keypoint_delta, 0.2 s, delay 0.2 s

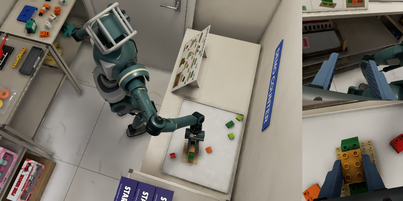R 167 1643 393, -12 75 -65, -98 0 18, 31. L -223 1598 1220, 59 47 -66, -74 0 -67, 46. Base. Camera 1741, -4 92 40, 100 5 0

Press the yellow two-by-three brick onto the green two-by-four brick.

R499508500470501505530501494 L500500500 B500500500
